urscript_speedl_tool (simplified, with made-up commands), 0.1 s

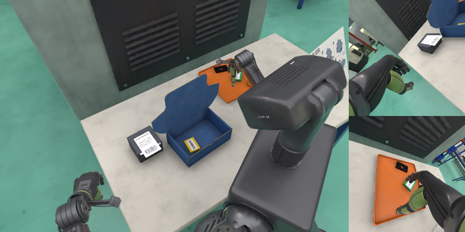R 242 894 980, -1 100 0, 4 0 100, 88, tips 15 -5 124, 24 98 125, 7 99 126, -10 40 66, -21 39 60. L -302 806 352, -4 98 18, 15 18 -97, 32, tips 15 -23 124, 21 -70 125, 4 -70 125, -12 -71 122, -27 -73 109. Base. Camera 989, -5 77 63, 100 6 0

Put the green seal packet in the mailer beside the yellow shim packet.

right: speedl(in_tool([-0.036, 0.182, 0.067, 0.02, 0.00, 0.63]), a=5)
right: rq_move(19)
right: set_thumb([0.000, 0.000, 0.000])
right: set_index([0.000, 0.000, 0.000])
right: set_middle([0.000, 0.000, 0.000])
right: set_ring([0.000, 0.000, 0.000])
right: set_little([0.000, 0.000, 0.000])
left: speedl(in_tool([0.000, 0.000, 0.000, 0.00, 0.00, 0.00]), a=5)
left: rq_move(168)
left: set_thumb([0.000, 0.000, 0.000])
left: set_index([0.000, 0.000, 0.000])
left: set_middle([0.000, 0.000, 0.000])
left: set_ring([0.000, 0.000, 0.000])
left: set_little([0.000, 0.000, 0.000])
set_base([0.000, 0.000, 0.00])
